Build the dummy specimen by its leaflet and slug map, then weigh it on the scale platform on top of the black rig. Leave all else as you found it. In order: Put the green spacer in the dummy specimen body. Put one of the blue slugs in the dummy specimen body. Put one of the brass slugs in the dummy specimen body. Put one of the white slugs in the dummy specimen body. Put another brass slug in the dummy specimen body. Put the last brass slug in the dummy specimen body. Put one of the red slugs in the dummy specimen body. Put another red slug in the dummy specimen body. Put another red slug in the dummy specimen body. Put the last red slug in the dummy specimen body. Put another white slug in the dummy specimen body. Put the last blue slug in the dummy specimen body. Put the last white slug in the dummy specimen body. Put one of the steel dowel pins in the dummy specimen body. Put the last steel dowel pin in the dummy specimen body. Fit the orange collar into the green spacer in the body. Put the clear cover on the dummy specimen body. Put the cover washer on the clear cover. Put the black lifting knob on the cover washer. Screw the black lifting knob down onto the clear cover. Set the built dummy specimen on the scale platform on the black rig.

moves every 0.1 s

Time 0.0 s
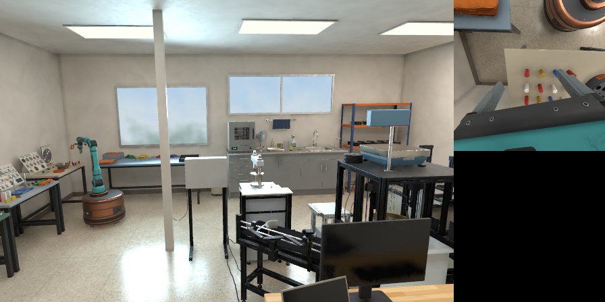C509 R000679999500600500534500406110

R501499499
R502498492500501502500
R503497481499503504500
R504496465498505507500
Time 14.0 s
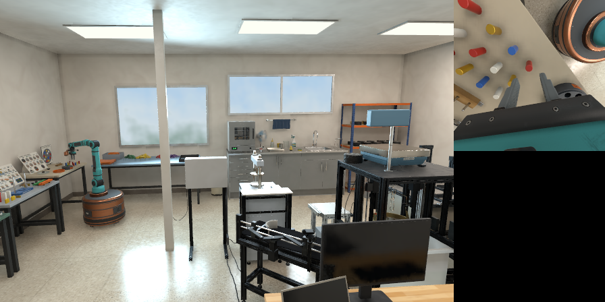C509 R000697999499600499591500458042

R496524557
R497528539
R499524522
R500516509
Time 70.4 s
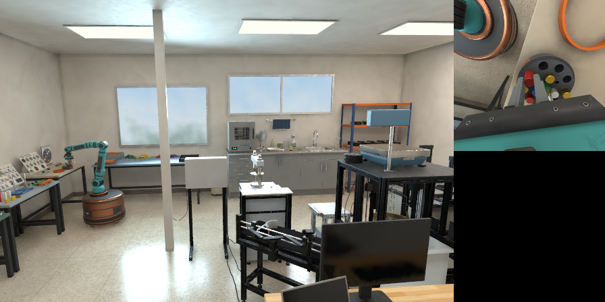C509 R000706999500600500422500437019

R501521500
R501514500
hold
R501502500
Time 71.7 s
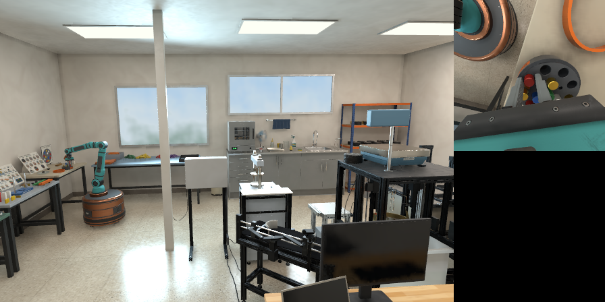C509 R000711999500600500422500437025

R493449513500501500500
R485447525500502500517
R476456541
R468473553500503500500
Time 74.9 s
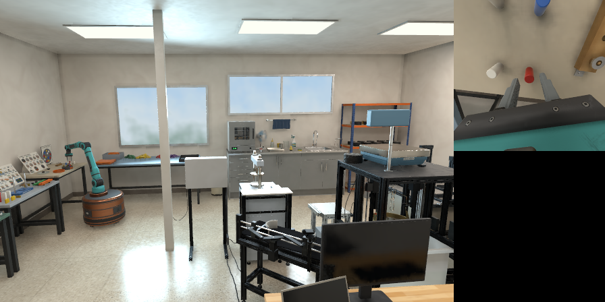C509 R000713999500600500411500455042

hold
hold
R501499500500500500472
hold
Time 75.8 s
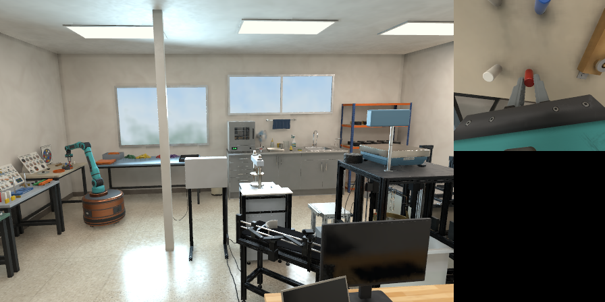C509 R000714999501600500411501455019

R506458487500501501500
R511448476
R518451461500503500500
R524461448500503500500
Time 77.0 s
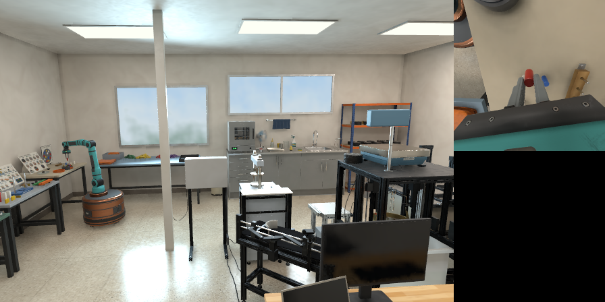C509 R000692999500600501406500465019

R531490431499504500500
R531490431499504500500
R531491431499504500500
R530491431499504500500
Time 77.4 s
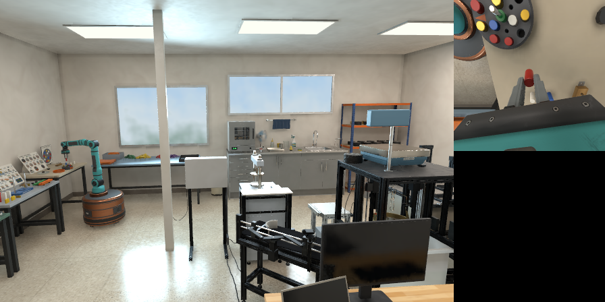C509 R000689999500600501405500469019

R530490431499504500500
R531491431499504499500
R531494431499505499500
R530501432499505500500
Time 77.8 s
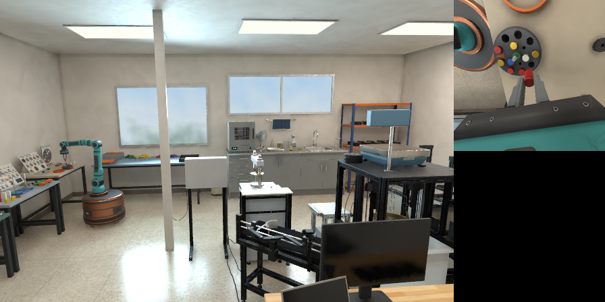C509 R000687999500600501404500474019

R526517441499504500500
R521534453
R514542470
R507540484500501500500
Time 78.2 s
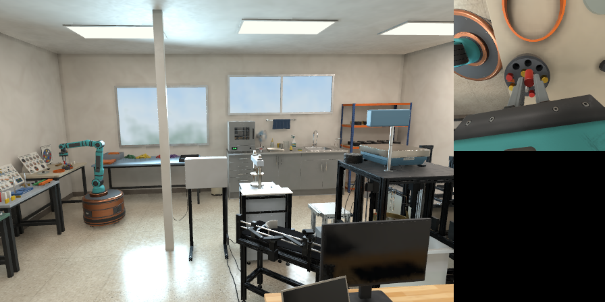C509 R000695999500600500403500477019

R503527494
hold
hold
R501500500
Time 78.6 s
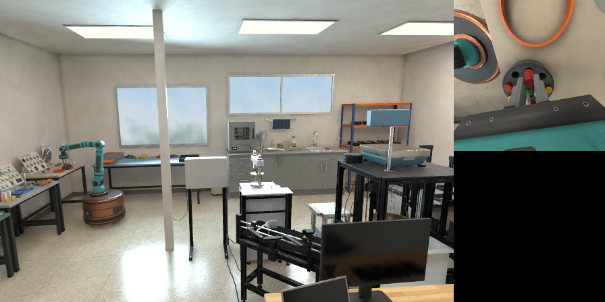C509 R000702999500600500403500478019

hold
hold
R501502500
R501504500
R501508500
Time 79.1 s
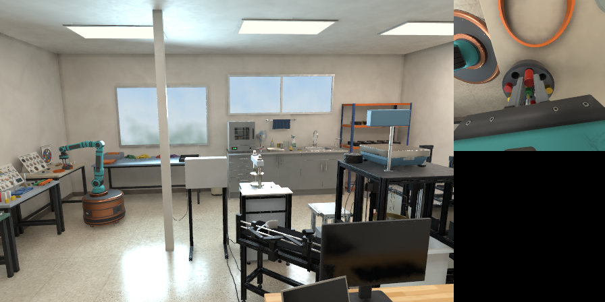C509 R000702999500600501403500478019

R501510500
R501514500
R501517500
R501520500
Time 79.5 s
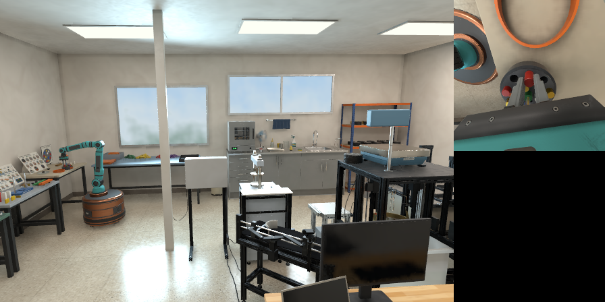C509 R000707999500600501403500478019

R501520500
R501515500
hold
hold
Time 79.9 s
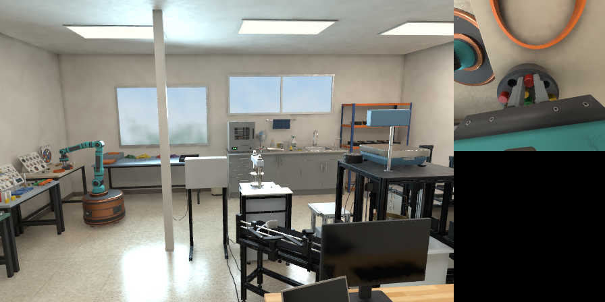C509 R000712999500600501403500478019

hold
R501501500500500500510
R501501500500500500506
hold
hold
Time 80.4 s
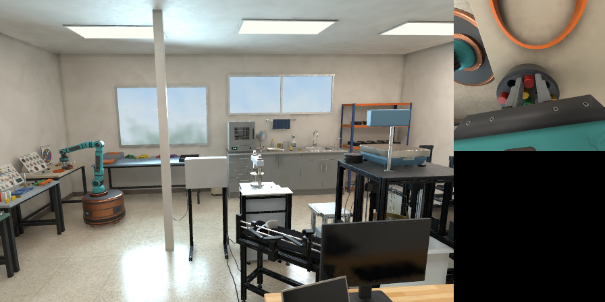C509 R000713999500600501403500478025

R501496500
R501487500
R500475502
R498459508
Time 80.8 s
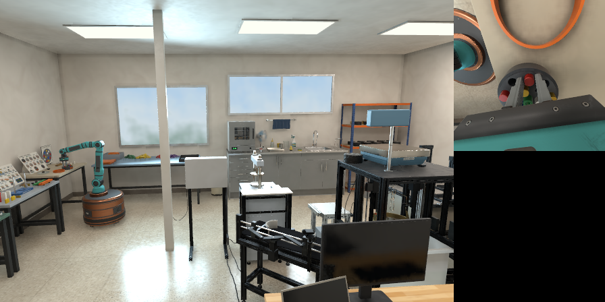C509 R000710999500600501403500478025

R496449516500501500500
R491452532
R486462546500502500517
R482479559500503500500
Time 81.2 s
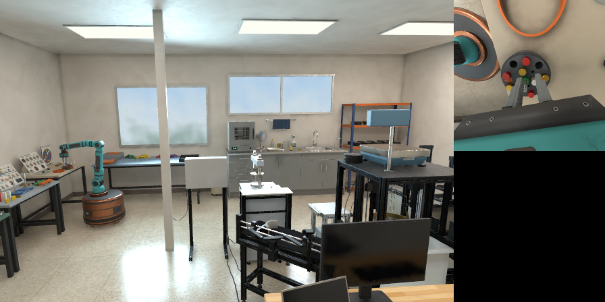C509 R000695999500600500402500479028

R480493565500503500500
R480502568500503500500
R480506569500503500500
R480507569501504500500
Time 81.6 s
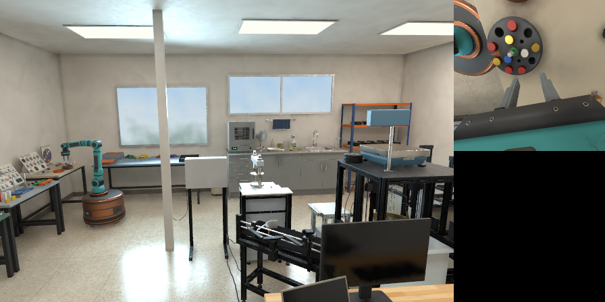C509 R000694999500600500402500482042

R480507569501504500500
R479507569
R479507569501503500500
R479507569501503500500
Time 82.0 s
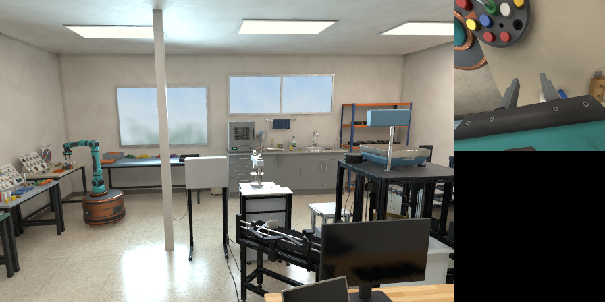C509 R000696999500600500401500485042

R480508569501503500500
R480511567501503500500
R482516562501503500500
R486522547
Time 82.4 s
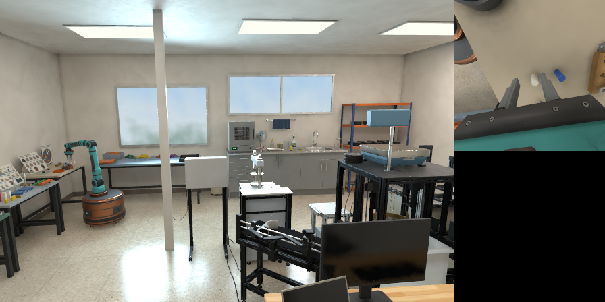C509 R000700999501600500401501489042

R492525530
R497520514
hold
hold
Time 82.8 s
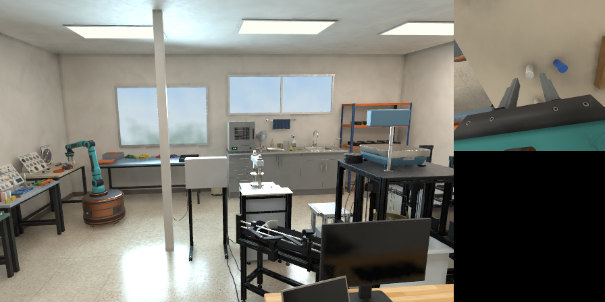C509 R000706999501600500401501490042

hold
hold
R501507499
R501515499
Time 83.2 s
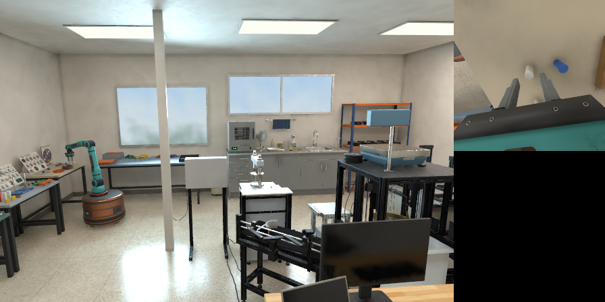C509 R000708999501600500401501490042

R501522499
R501522500
R501516500
hold
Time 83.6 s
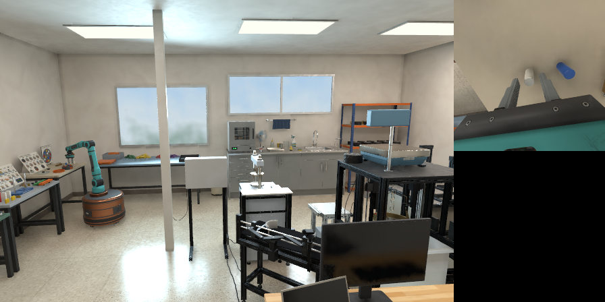C509 R000715999501600500401501490042

hold
R501499499500501501472
hold
hold
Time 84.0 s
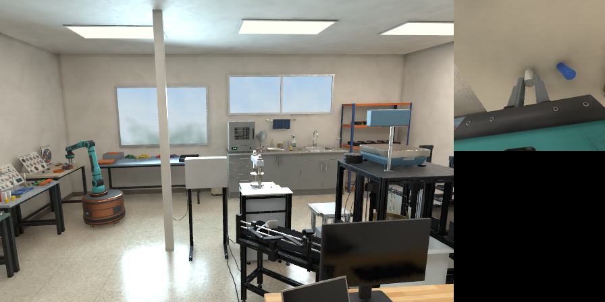C509 R000715999500600500400500491019

R502499500500500500500
R502497499
R502487498500500500494
R503475493
R506466478500501500500
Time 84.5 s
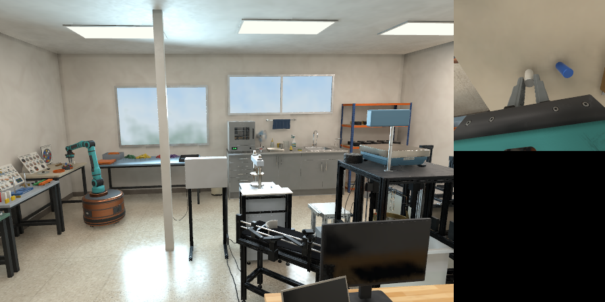C509 R000711999500600500400500491019

R511464460500502500500
R515469444500503500500
R518476434500504500500
R519482429499504500500
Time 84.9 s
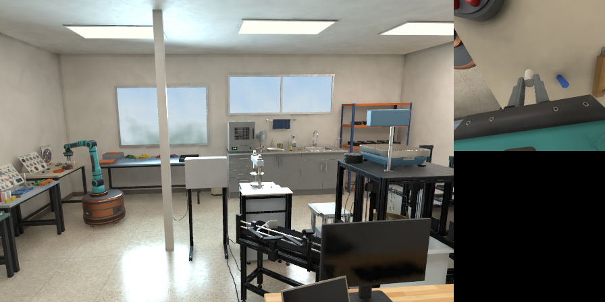C509 R000702999500600501400500494019

R519485427499504500500
R519486427499504500500
R520487427499504500500
R519490427499504500500
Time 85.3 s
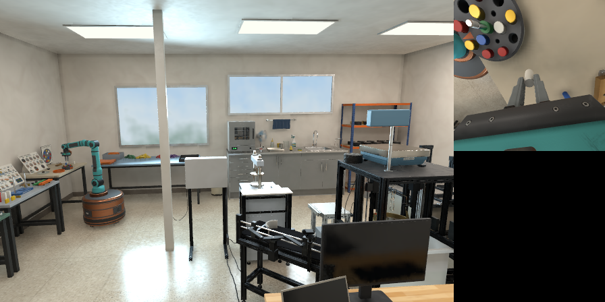C509 R000698999500600501400500498019

R519494431499504500500
R515506446
R510516464499502500500
R506517482
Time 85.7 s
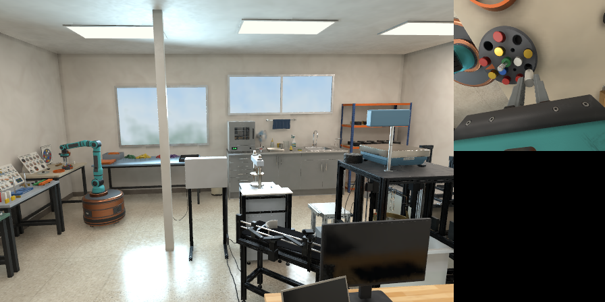C509 R000700999500600500400500502019

hold
hold
hold
hold
R500502500
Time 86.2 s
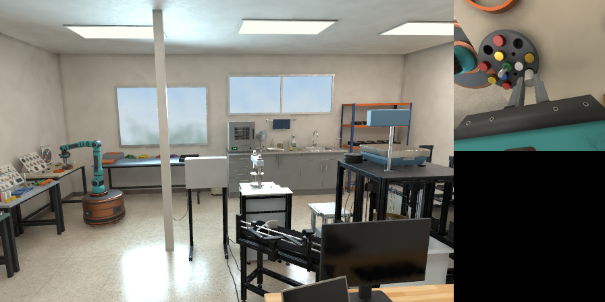C509 R000702999500600500400500502019

R500505500
R500508500
R501510500
R501513500
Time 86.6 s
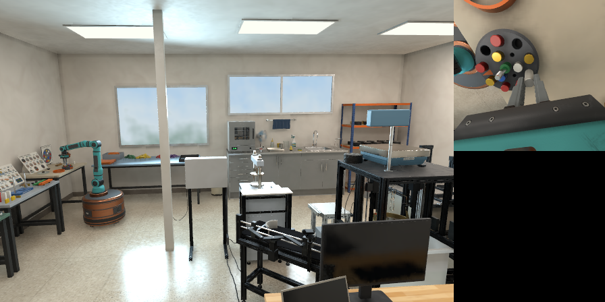C509 R000705999500600500400500502019

R501517500
R501520500
R501520500
R501514500
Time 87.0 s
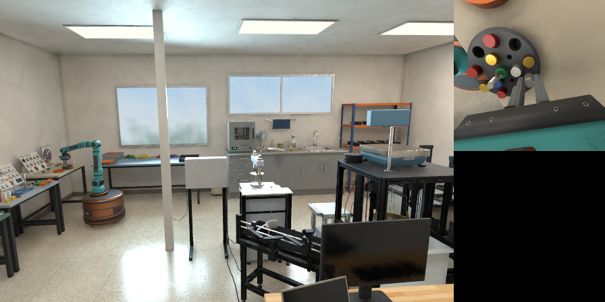C509 R000711999500600500400500502019

R502508500
hold
hold
hold
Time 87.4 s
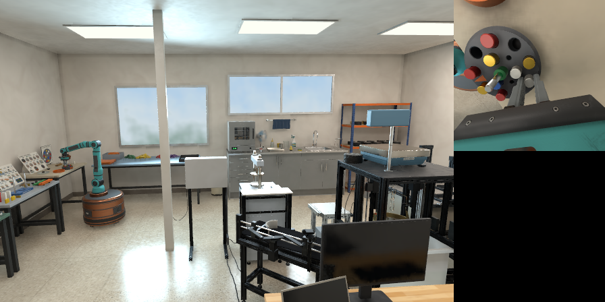C509 R000712999500600500400500502019

R501501500500500499510
R501501500500500499506
hold
hold
R501496500
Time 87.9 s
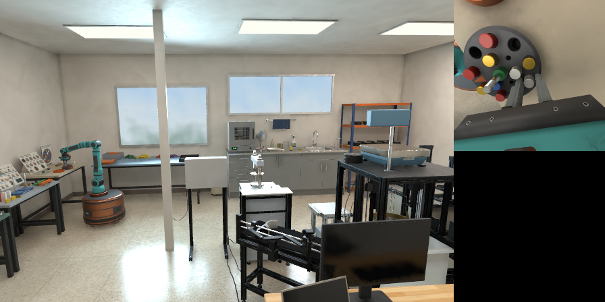C509 R000713999501600500400501502025

R500488501
R498478504
R491470516500499501500
R483469530500497500517
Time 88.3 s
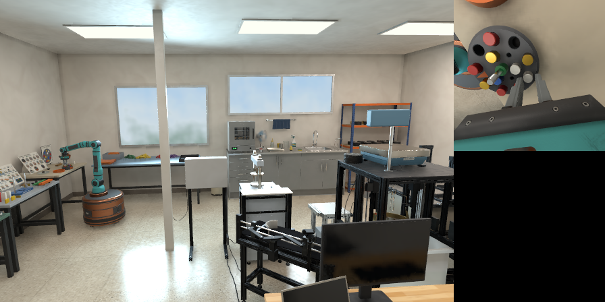C509 R000709999501600500400501502025

R474476545500496500500
R469486554500495500500
R466493558501495500500
R466495560501494500500
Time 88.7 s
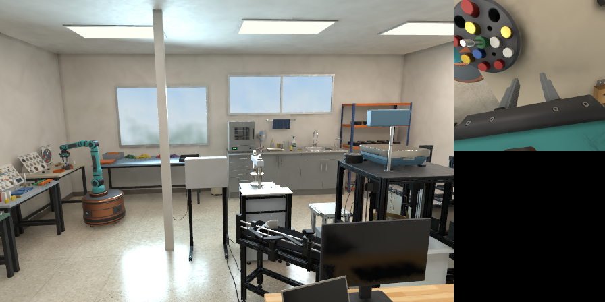C509 R000702999500600499400500497042

R466496560501495500500
R466496560500495500500
R466497560500495501500
R465497560501495501500
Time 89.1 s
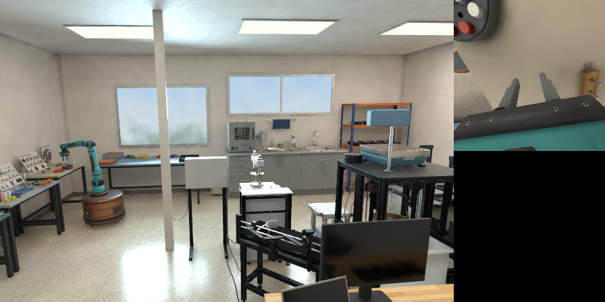C509 R000701999501600499400501491042

R466501559501495501500
R469506554501495500500
R477514541
R486520525
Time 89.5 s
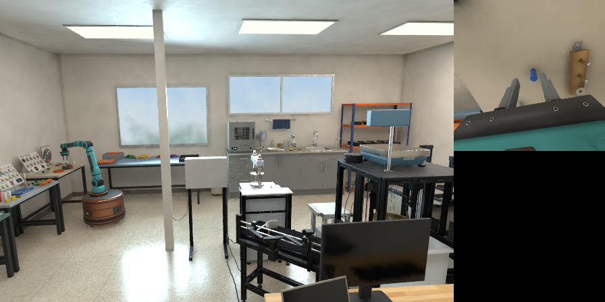C509 R000702999500600500401500486042

R494516511
R499510504501499501500
hold
hold
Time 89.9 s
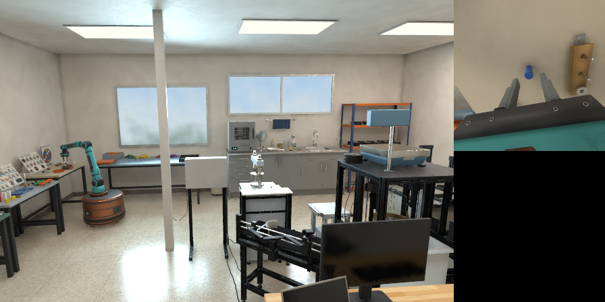C509 R000707999500600500401500485042

R501498499500500500500
R501498499
hold
hold
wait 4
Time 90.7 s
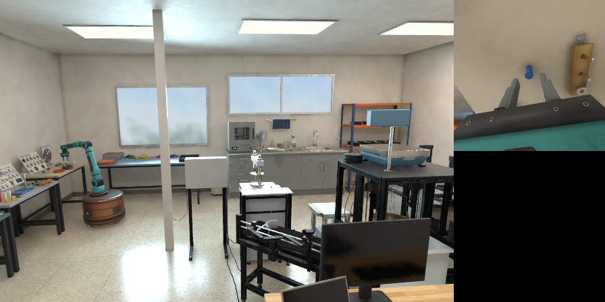C509 R000707999500600500401500485042

R502506499
R502514499
R502521499
R501522499
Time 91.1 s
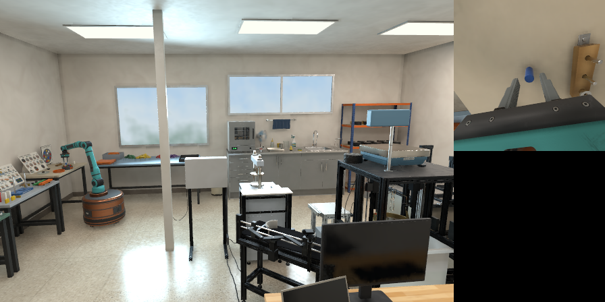C509 R000712999500600500401500485042

R501516499
hold
hold
R502499500500500500472
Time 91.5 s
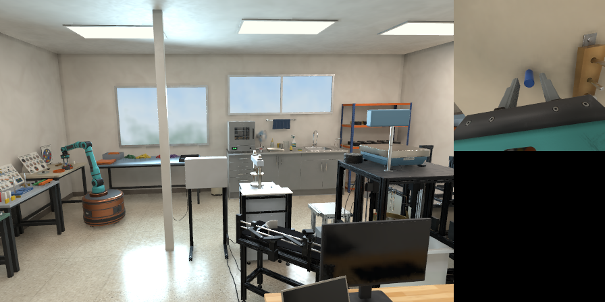C509 R000715999500600500401500485042

hold
hold
hold
R501496499
R501486498
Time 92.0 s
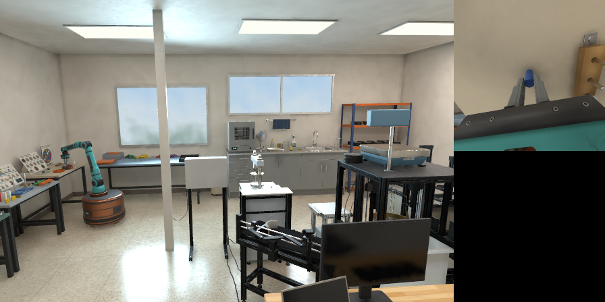C509 R000715999501600500401501485019

R503474495500500501494
R509462483500499501500
R516456469500498500500
R523463453500497500500
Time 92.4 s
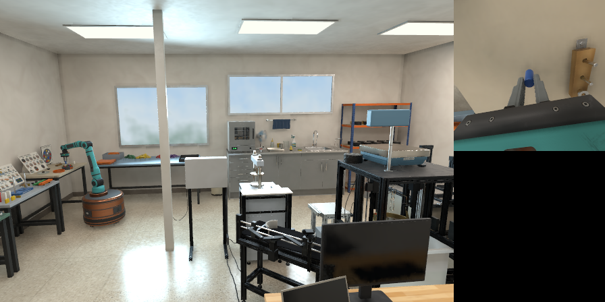C509 R000706999500600500401500484019

R529474442500496500500
R532485435500495500500
R534490433500495500500
R534492432499495500500
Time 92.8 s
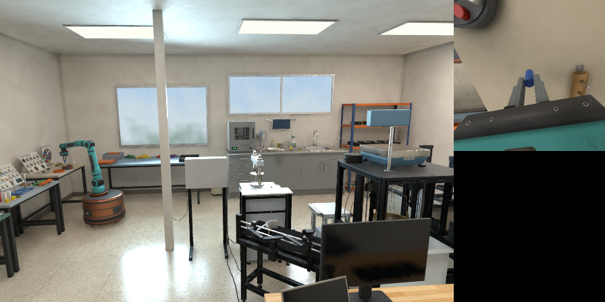C509 R000699999500600501402500479019

R534493432499495500500
R534493431499495500500
R534493431500495500500
R534493431500496500500
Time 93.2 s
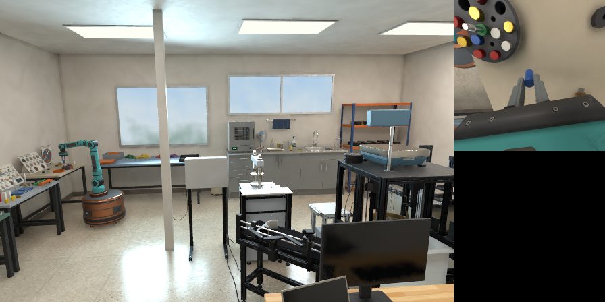C509 R000697999500600501403500474019

R534493432499496500500
R534496432499496499500
R532500436499495499500
R525511450
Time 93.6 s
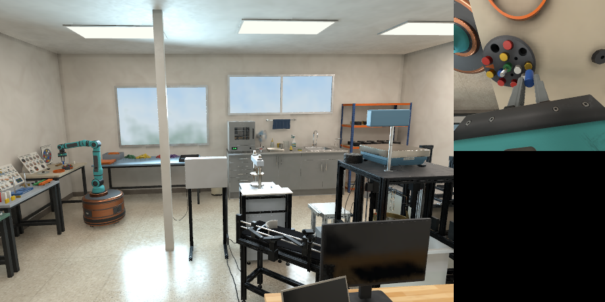C509 R000696999500600501405500470019

R516519468
R508518484499499500500
hold
R502503498
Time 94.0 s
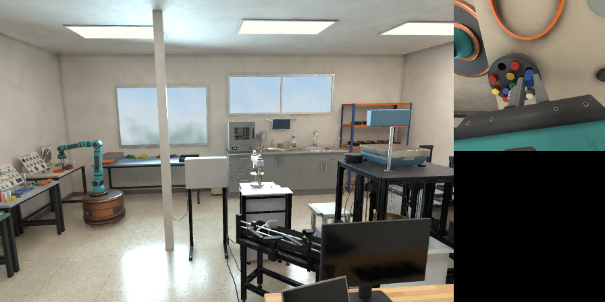C509 R000701999501600500405501468019

hold
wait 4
R500499501
hold
hold
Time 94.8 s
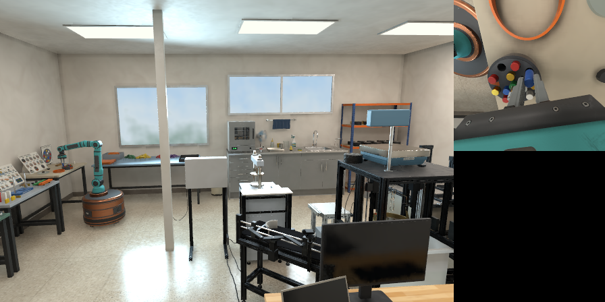C509 R000702999500600500405500468019

R501499500
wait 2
R501502500
R501505500
R502508500
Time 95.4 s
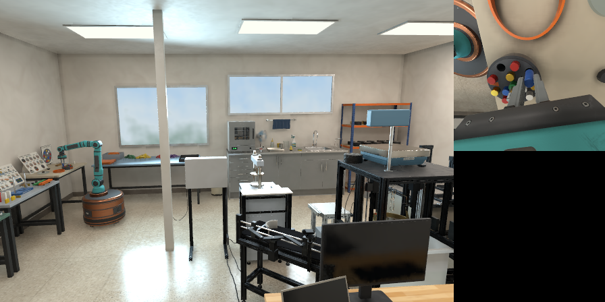C509 R000703999500600500405500468019

R502510500
R501513500
R501517500
R500520500
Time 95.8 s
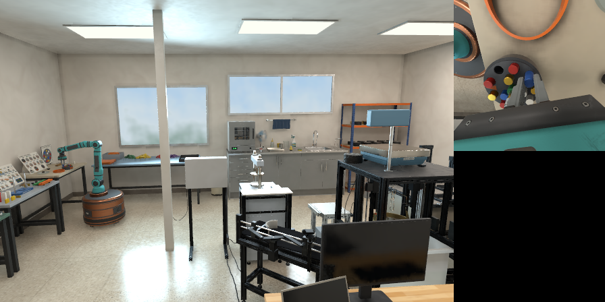C509 R000708999500600500405500468019

R501520500
R501515500
hold
hold
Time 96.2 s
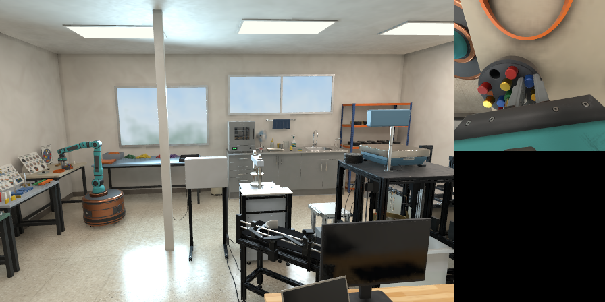C509 R000712999500600500405500468019

hold
R501501500500500500510
R501501500500500500506
hold
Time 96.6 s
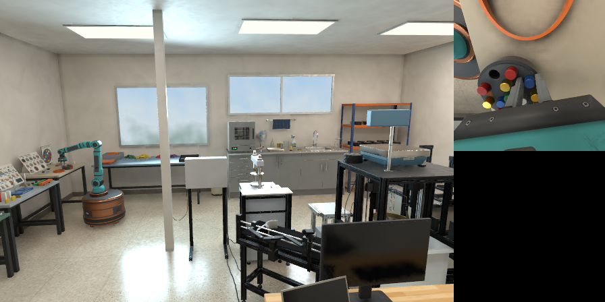C509 R000713999500600500405500468025

hold
R501496500
R501486501
R500473504500499500500
R498459516500497500500
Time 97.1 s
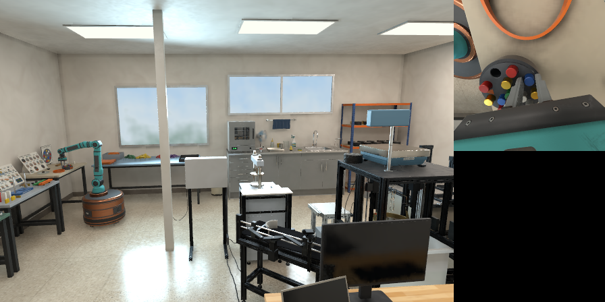C509 R000711999500600500405500468025

R495452531500495500517
R492460549500491500500
R490473562500489500500
R488488571500487500500
